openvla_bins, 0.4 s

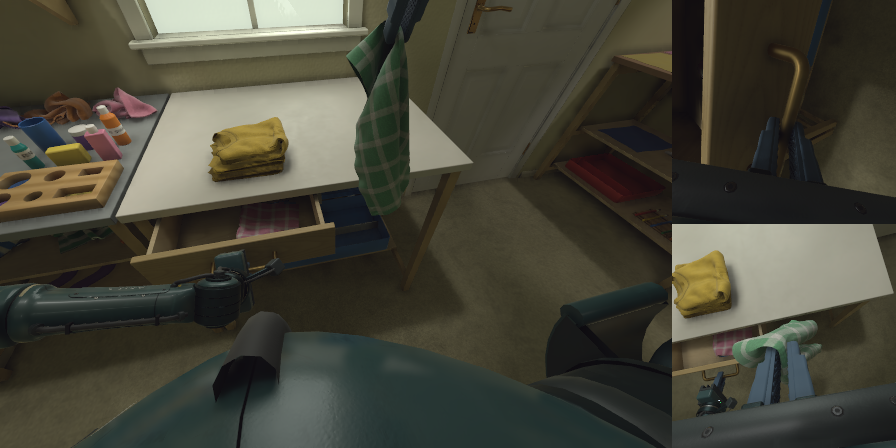R 80 -250 330, -11 21 97, 97 -18 14, 9. L -206 106 584, -15 -3 99, 16 98 5, 12. Base. Head -14 48. Camera 1224, 0 -66 -75

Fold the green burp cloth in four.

128 128 128 128 128 128 14 119 101 152 128 128 128 1 128 128 128 128 128
